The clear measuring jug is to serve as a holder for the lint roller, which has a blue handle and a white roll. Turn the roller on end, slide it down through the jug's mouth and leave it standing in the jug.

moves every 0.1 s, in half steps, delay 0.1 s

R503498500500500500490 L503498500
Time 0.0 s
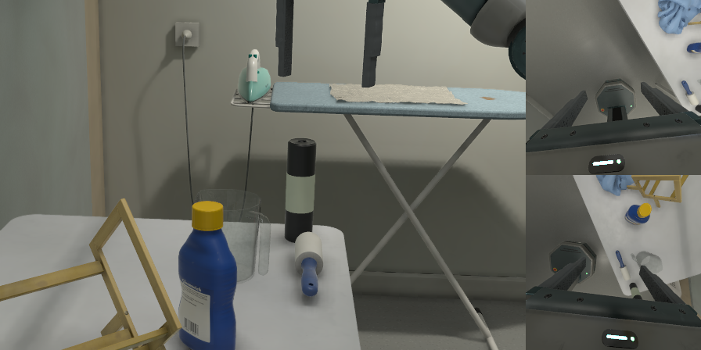C517 R523551542500600500415500553128e541483625 L601543458500600500415500553128e681488432

R504516505504496499500
R503544510510492497482
R503578516516486494500
R502602522521482494490
R500614526525478493500
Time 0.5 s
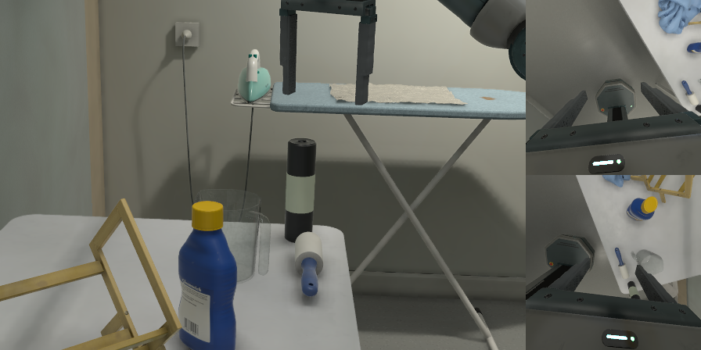C517 R523563544503600509412498547098e537486622 L601543458500600500415500553128e681488432

R502618527528478493490
R502618527526478491500
R502618527525478493490
R500616528525476493500
R500616528525476493490
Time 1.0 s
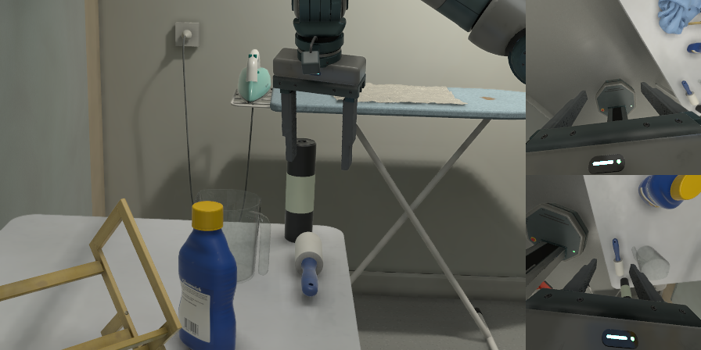C517 R523592551506595532404496528068e528491608 L601543458500600500415500553128e681488432

R500614528525478493500
R501616530525478493500
R500614531525478493500
R501614533525478493500
R500602531522480495500 L504498502
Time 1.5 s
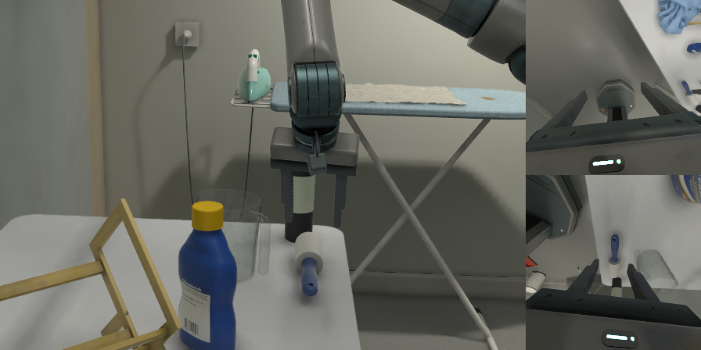C517 R522616557505587550401498512068e520500586 L601543458500600500415500553128e681488433

R503584529517482496500
R504554520510488497500
R503526510
hold
hold
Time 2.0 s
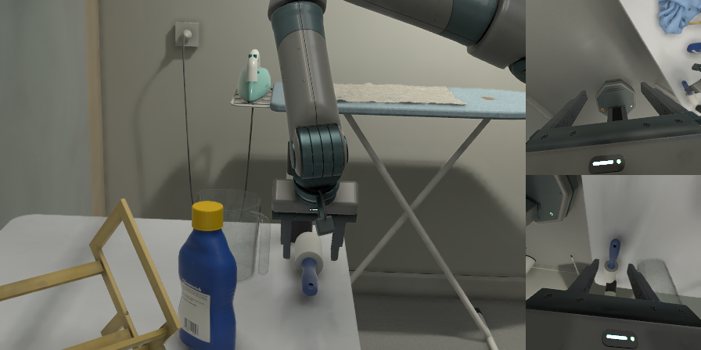C517 R522628561502582557400500504068e517507576 L601543458500600500415500553128e681488433

R501498502500500500500
hold
hold
R504516507
R506546521
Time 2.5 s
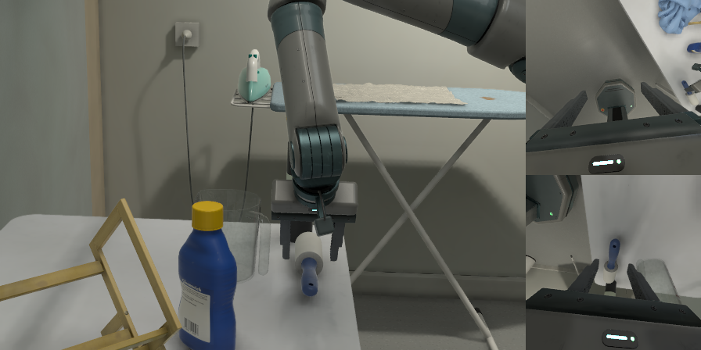C517 R522630561502582557400500504068e517507576 L601543458500600500415500553128e681488432

R506568529
R504574530
R503562523
R504546517
R503526510
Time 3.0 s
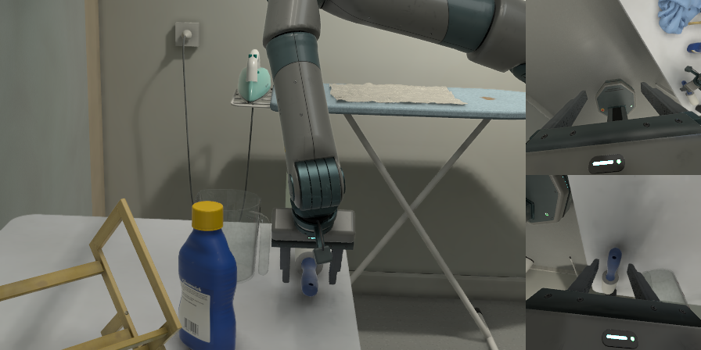C517 R523643566503582558400500504068e515517574 L601543458500600500415500553128e681488433

hold
hold
R503498500500500500460
R503498500500500500460
R503498500500500500460
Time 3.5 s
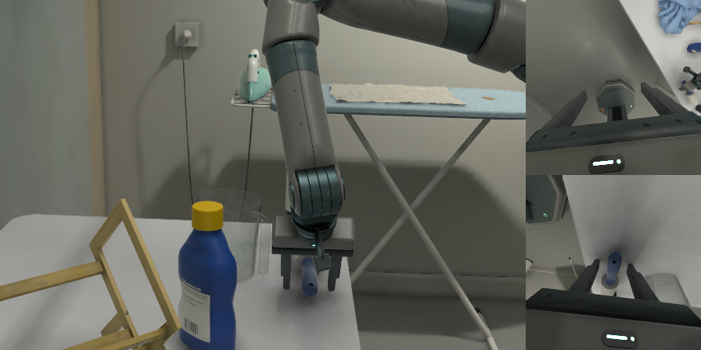C517 R523645567503582558400500504034e514518573 L601543458500600500415500553128e681488432

R503498500500500500466
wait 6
R503496500
R506496501
hold
hold
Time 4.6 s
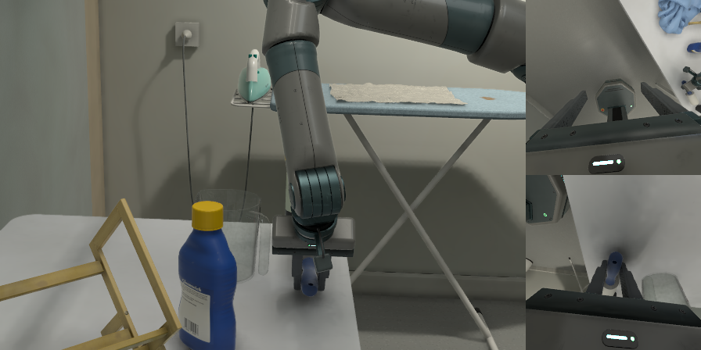C517 R523645567502582557400500504029e515518573 L601543458500600500415500553128e681488432

hold
R501484502493500501500
R501468502486500501500
R501454502474500503500
R503446503468500503500e515484645
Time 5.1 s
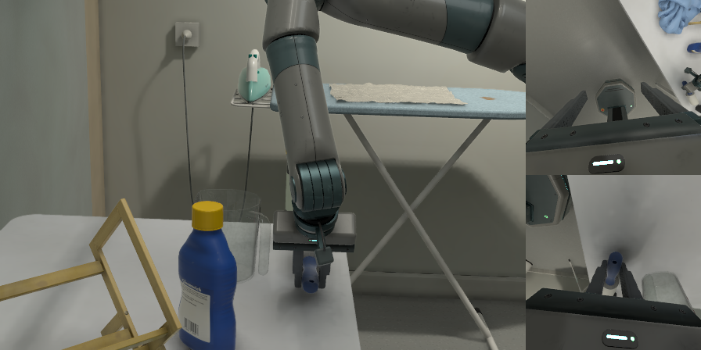C517 R523642567502585552400500504029e515514584 L601543458500600500415500553128e681488432

R503448503468500503500e520500654
R504456505473500502500e524510633
R502462506477500501500e527500599
R501464504477500501500e531484578
R502464506477500501500e534464560
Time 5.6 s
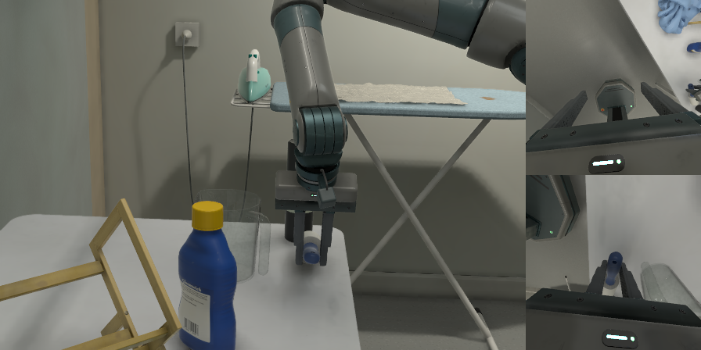C517 R523633568501595530400500503029e521514614 L601543459500600500415500553128e681488432

R504464507478500502500e535450546
R505462512478500502500e539436535
R504458515474500500500e552416538
R504452520467500501500e566410549
R502450524463500502500e579416562
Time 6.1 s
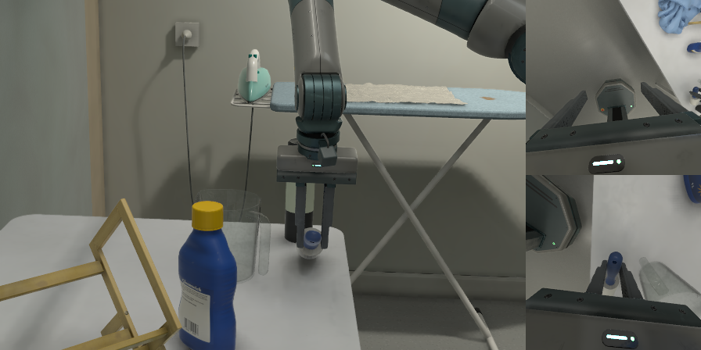C517 R523625569501599510400500504029e532497625 L601543458500600500415500553128e681488432

R504450527463500502500e582432572
R504454530463500502500e583452576
R504456533463500502500e584472584
R502462534464500501500e583496592
R501464533466500502500e584522602
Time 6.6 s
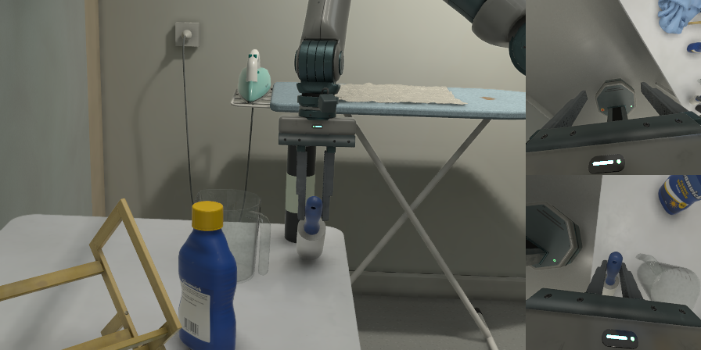C517 R524616575499598479400500503029e552487644 L601543458500600500415500553128e681488432

R502458524466500502500e586540605
R502444512466500502500e588554604
R498426504466498502500e590562597
R493408501464498504500e592564587
R487396500464498501500e582566575
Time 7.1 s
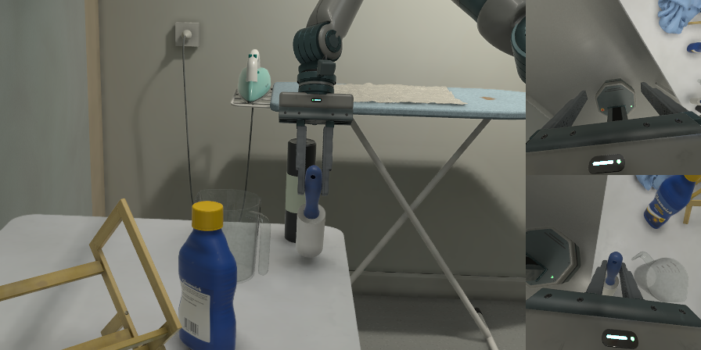C517 R523604579498588453400500504029e572499667 L601543459500600500415500553128e681488432

R479390499466500502500e571562561
R470390498468500503500e547560544
R462394498471500503500e527560532
R453400500473500502500e505574525
R445406499476500502500e486570514
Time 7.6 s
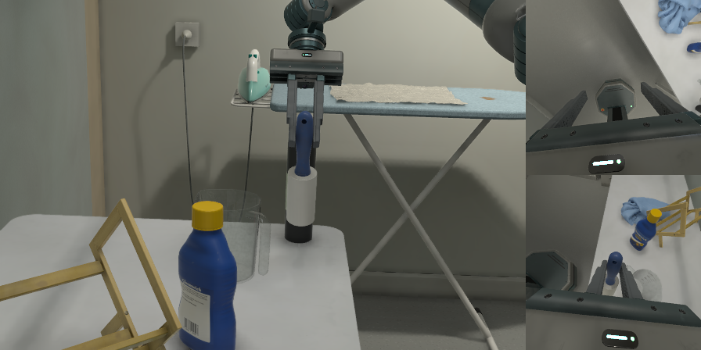C517 R516579579497573431400500503029e583512677 L601543458500600500415500553128e681488432

R433416500478500502500e473554504
R423428504480500501500
R414446506483500501500
R405466508486500501500
R410486510490500503500
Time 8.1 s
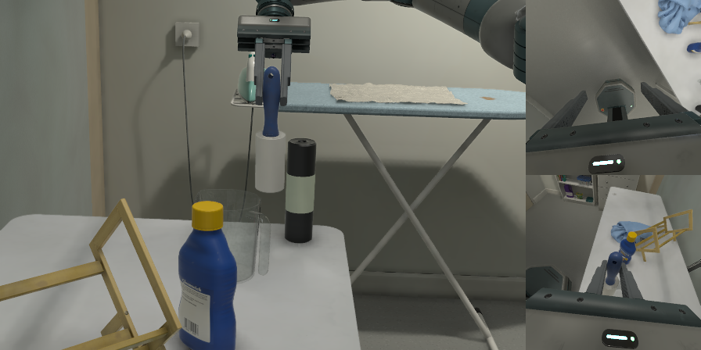C517 R500565579498563422400500503029e573523675 L601543458500600500415500553128e681488432

R425502510491502502500
R452508508
R478506505
hold
R501498502500500500500
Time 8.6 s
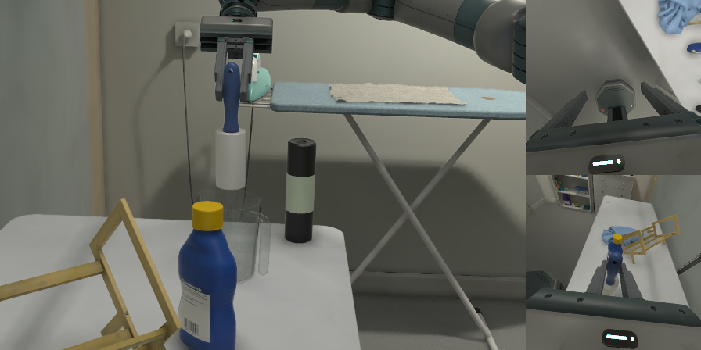C517 R487566581497559419400500503029e566527672 L601543458500600500415500553128e681488432

hold
hold
R503496500498500501500
hold
hold
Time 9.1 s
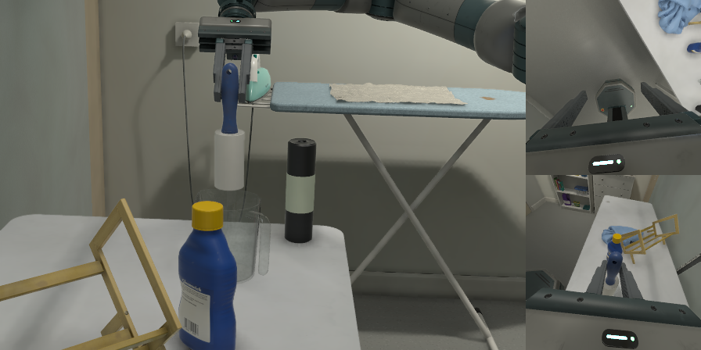C517 R487566581497558419400499503029e566528672 L601543458500600500415500553128e681488432

R504528505
R502564506
R502596506
R501608504499500498500e490562500
R501612502e487562497
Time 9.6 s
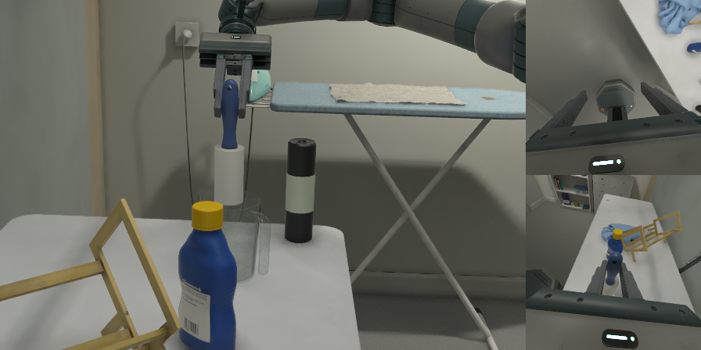C517 R486581582497558418400499503029e566534673 L601543458500600500415500553128e681488432

R503612500e486556496
R504604499
R504588499
R504566502
R503546503
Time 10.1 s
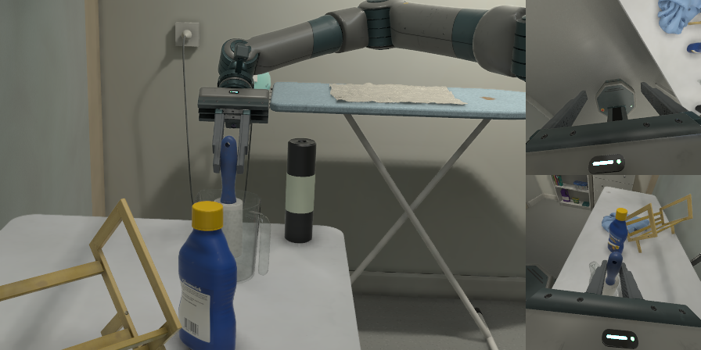C517 R486603581497557418400500503029e563544672 L601543458500600500415500553128e681488432

R504528502
R503516500
hold
hold
hold
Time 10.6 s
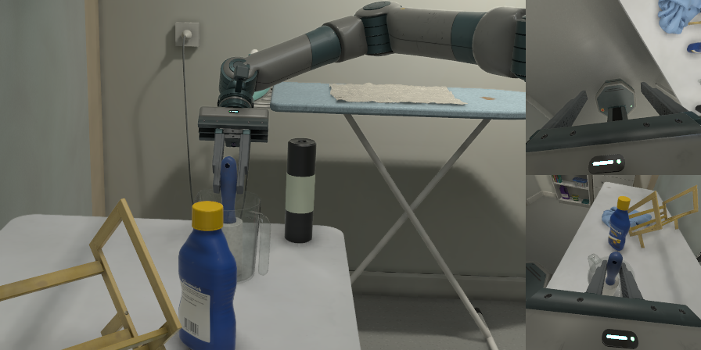C517 R486607581497558418400500503029e563545672 L601543458500600500415500553128e681488432

R503498500500500500530
hold
hold
hold
R503484513501500502525
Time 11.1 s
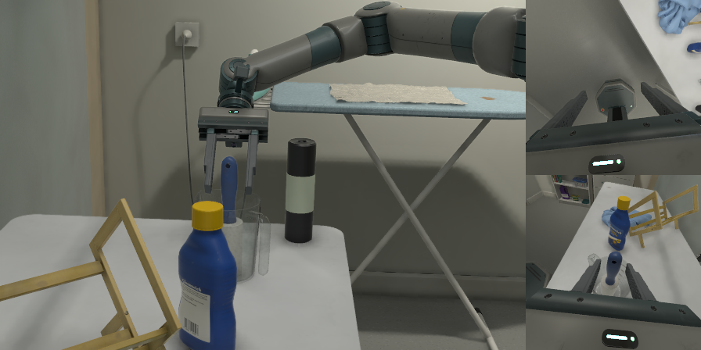C517 R486608581497558418400500503059e563545672 L601543458500600500415500553128e681488432

R504460533
R506434557500500500540
R507412575500500500540
R506402583500500500513
R506402583
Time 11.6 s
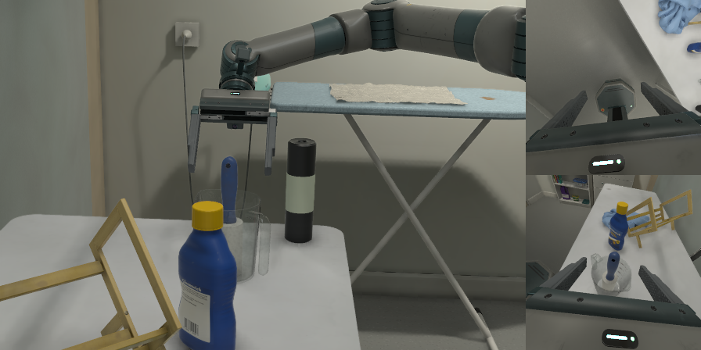C517 R487596591497558419400500504124e569541675 L601543458500600500415500553128e681488432

R505422566e523504512
R505454537
hold
hold
hold
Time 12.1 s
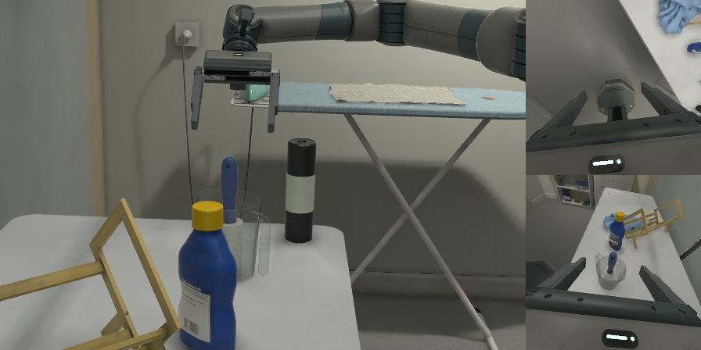C517 R487584602497558419400500504128e572542677 L601543458500600500415500553128e681488432

hold
hold
hold
hold
hold
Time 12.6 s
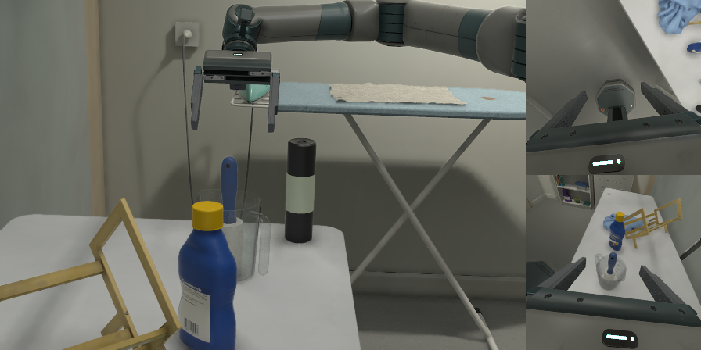C517 R487584602497558419400500504128e572542677 L601543458500600500415500553128e681488432

hold
hold
hold
hold
hold
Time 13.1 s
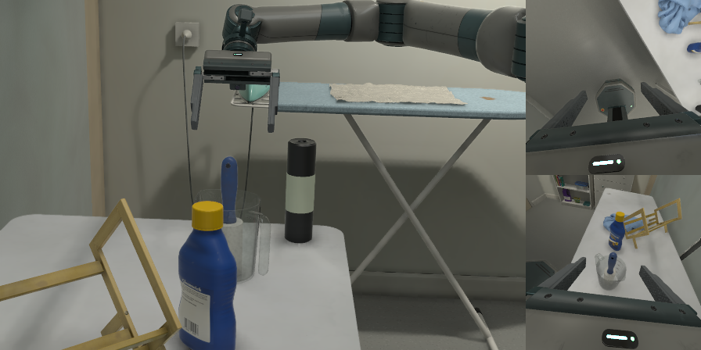C517 R487584602497558419400500504128e572542677 L601543458500600500415500553128e681488432

done
